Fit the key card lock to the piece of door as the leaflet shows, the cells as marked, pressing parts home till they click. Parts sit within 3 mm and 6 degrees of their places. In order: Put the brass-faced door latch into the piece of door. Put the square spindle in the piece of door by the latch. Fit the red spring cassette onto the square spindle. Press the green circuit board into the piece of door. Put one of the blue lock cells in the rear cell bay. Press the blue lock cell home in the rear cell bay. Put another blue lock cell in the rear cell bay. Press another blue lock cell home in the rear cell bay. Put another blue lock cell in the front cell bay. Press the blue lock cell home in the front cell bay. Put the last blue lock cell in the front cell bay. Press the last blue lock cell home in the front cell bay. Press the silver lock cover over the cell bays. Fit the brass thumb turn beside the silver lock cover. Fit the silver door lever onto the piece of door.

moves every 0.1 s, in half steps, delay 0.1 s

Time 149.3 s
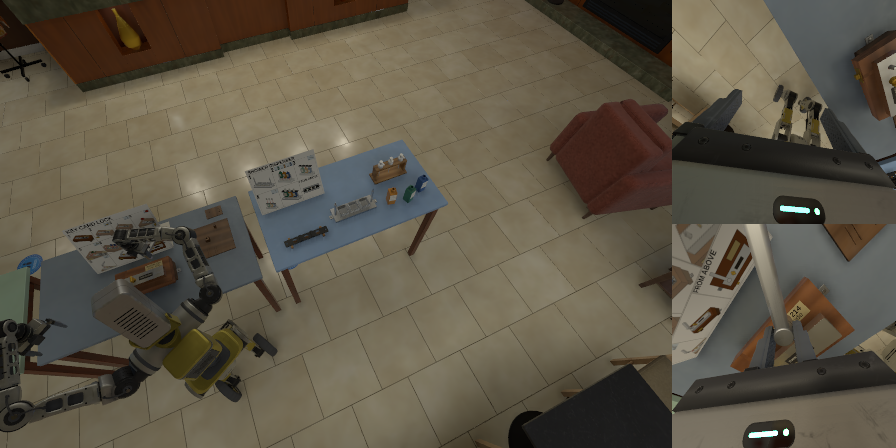C561 R248871405500600500599500483025e321818408 L207831297500600500544500590110e233798233

R425480407500452500500
R425490405501452502500
R425498407501452502500
R430508414500456500500
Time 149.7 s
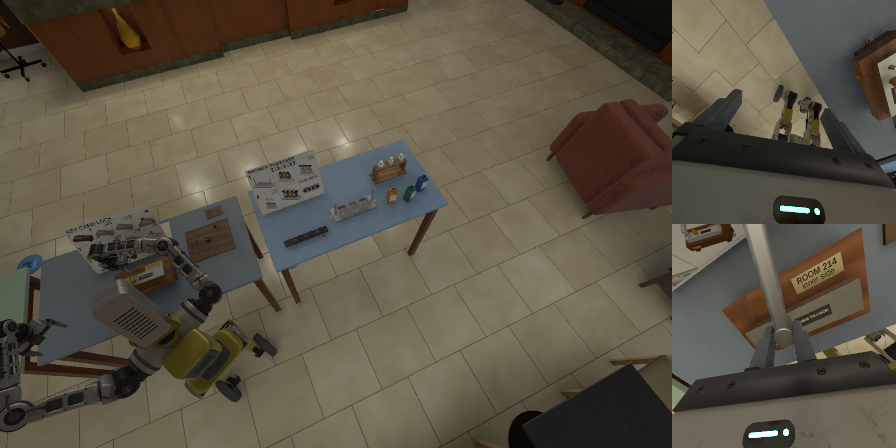C561 R231867384500600500598500520025e305818395 L207831297500600500544500590110e233798233

R452522441500468500500
R474532469501484502500
R491522493
hold
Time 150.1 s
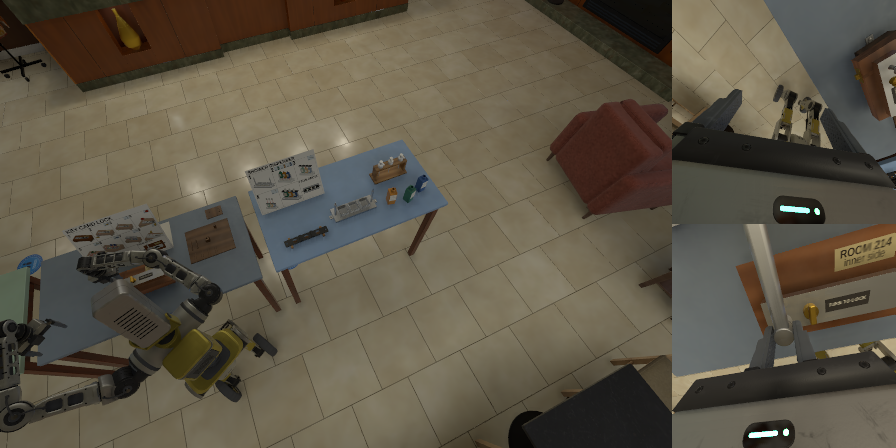C561 R222872373500600500592500539025e294822382 L207832297500600500544500590110e233798233

R500500500500500500500
hold
hold
R501506502
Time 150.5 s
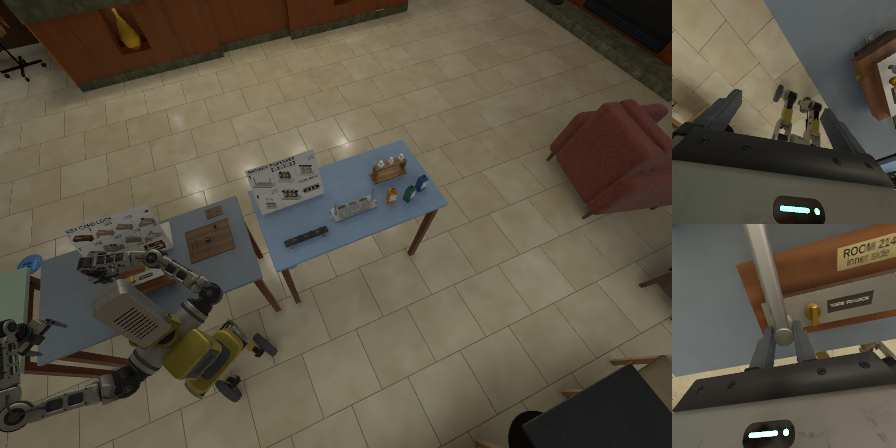C561 R222873373500600500592500539025e293823382 L207831297500600500544500590110e233798233

R501516502
R501522502
R500522500
R500522500
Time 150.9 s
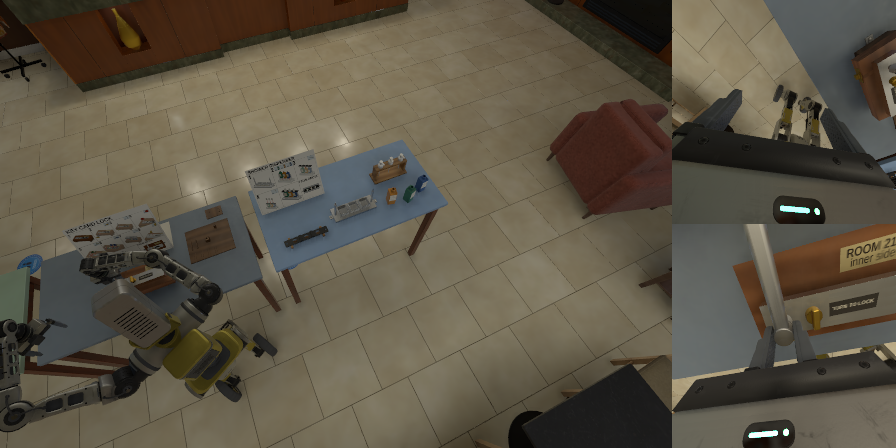C561 R222877373500600500592500539025e294825383 L207831297500600500544500590110e233798233

R500520500
R500518500
R500524500
R500518500
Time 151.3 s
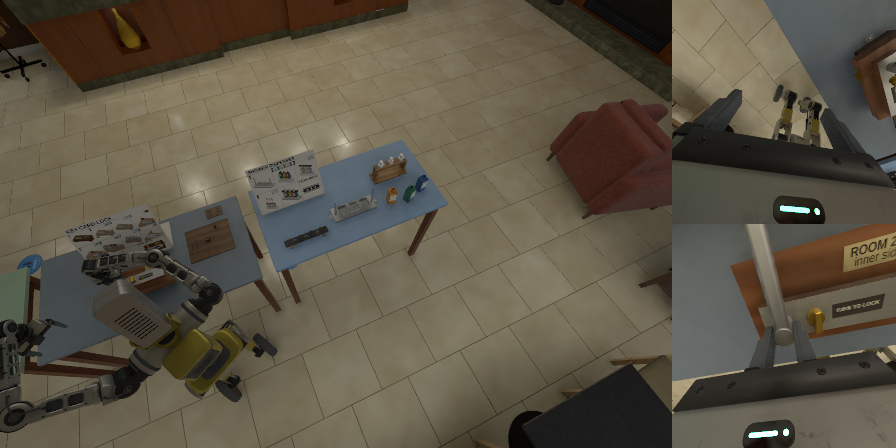C561 R222878373499600500592500539025e294825383 L208831296499600500544500590110e233798233

R501508502
R501500502
R501494502500500500500
R501492502
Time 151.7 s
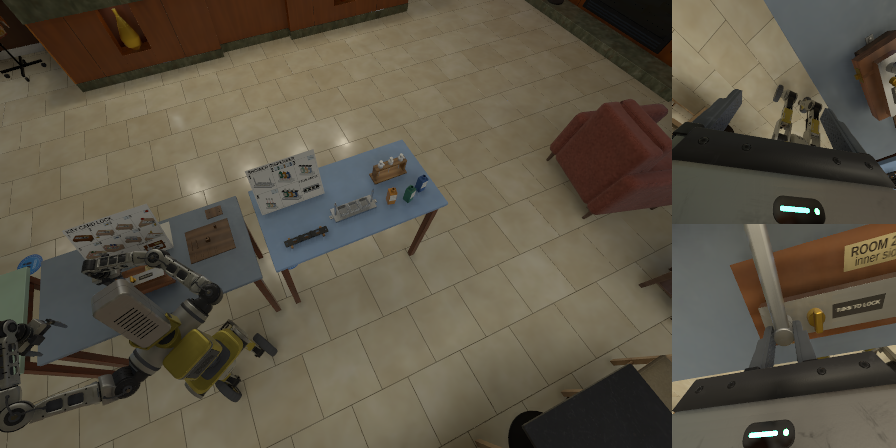C561 R222878373500600500592500539025e294825383 L207832297500600500544500590110e233798233

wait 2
R501496502
R501498502500500500510
R501500502500500500509
hold
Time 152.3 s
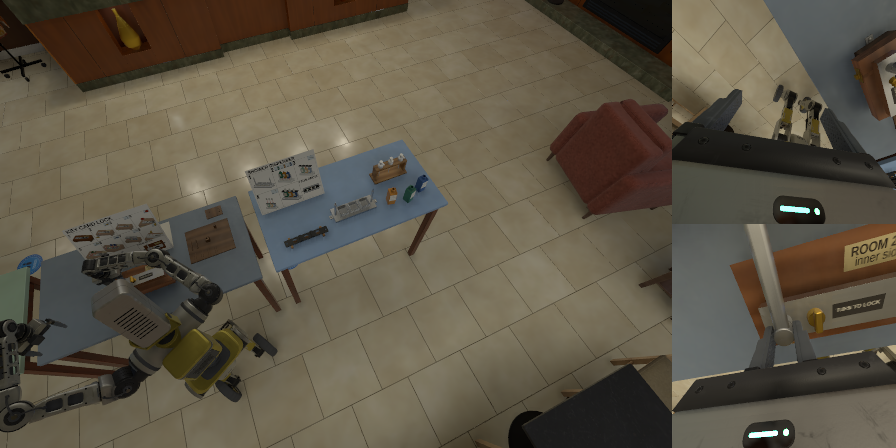C561 R222878373500600500592500539029e294825384 L207831297500600500544500590110e233798233

hold
hold
hold
R500470500
R506440500500500500506
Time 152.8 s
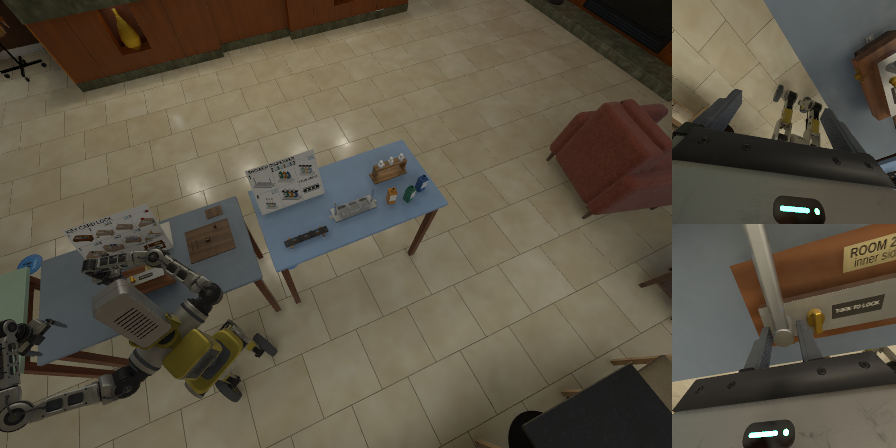C561 R222878373500600500592500539034e294825384 L207831297500600500544500590110e233798233

R536424500
R570422501500500500507e558440552
R591422504499500498500
R594430503499500498503
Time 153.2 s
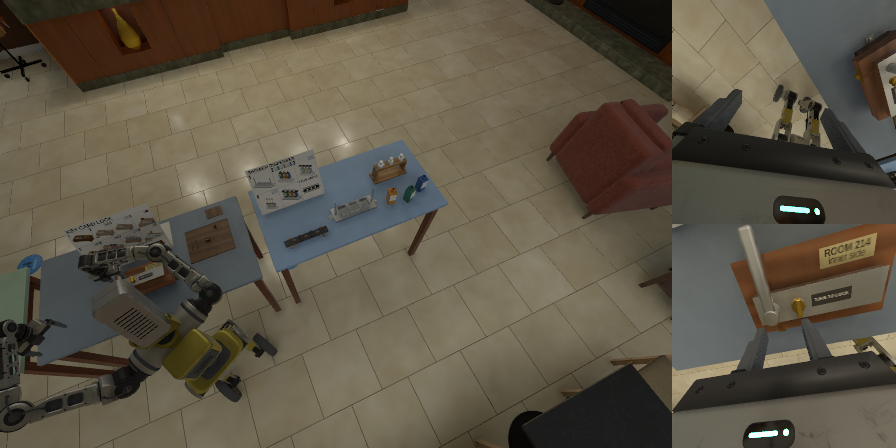C561 R230863373499600500592501539047e300816389 L207832297500600500544500590110e233798233

R577448503
R554464502
R528482501
hold
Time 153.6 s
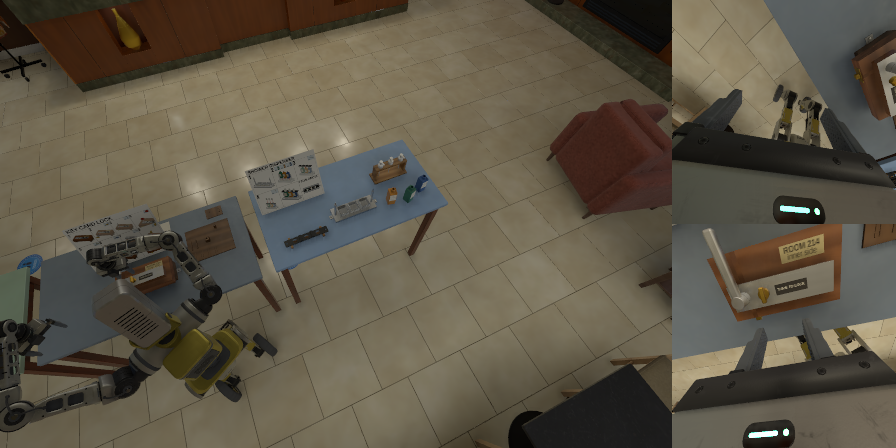C561 R246851374499600500592501539050e313808398 L207831297500600500544500590110e233798233

hold
hold
hold
hold
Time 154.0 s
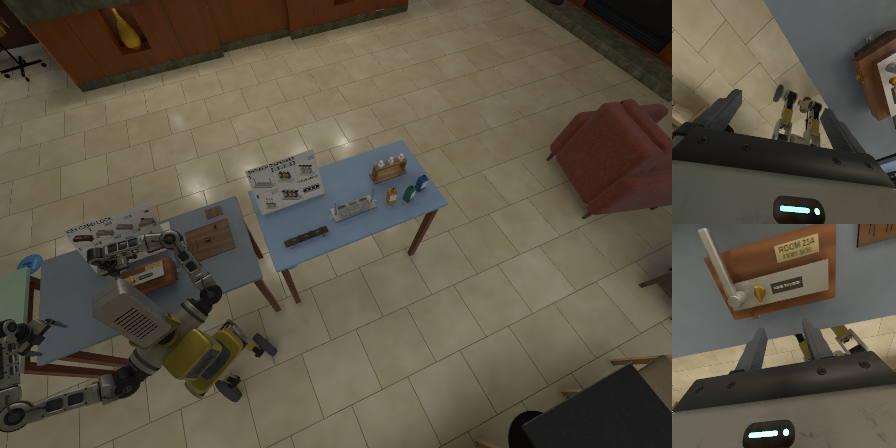C561 R247851374500600500592500539050e314808398 L207831297500600500544500590110e233798233

hold
hold
hold
hold
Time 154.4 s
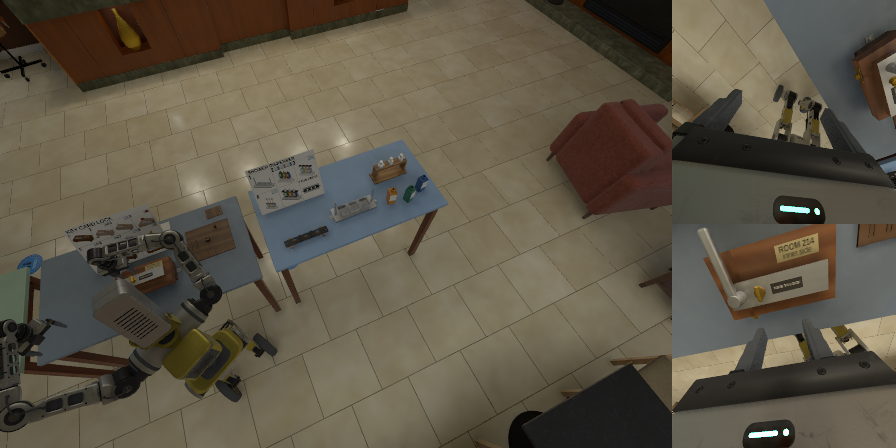C561 R247851374500600500592500539050e314808398 L207831297500600500544500590110e233798233

hold
hold
hold
hold
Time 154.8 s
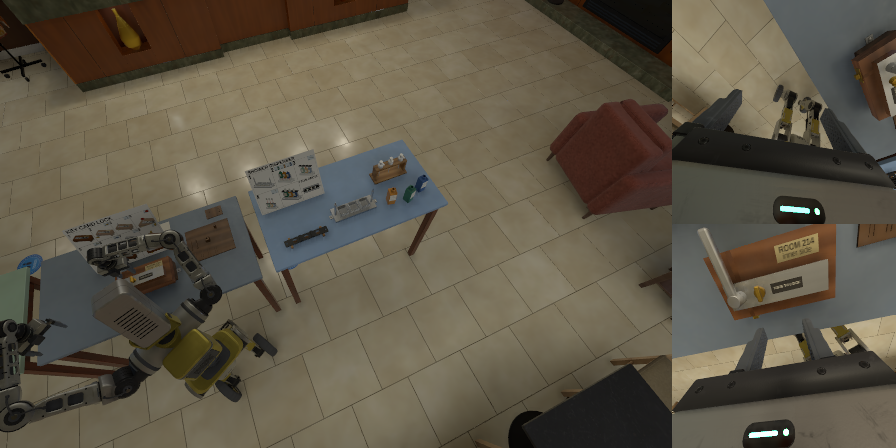C561 R247851374500600500592500539050e314808398 L207831297500600500544500590110e233798233

done
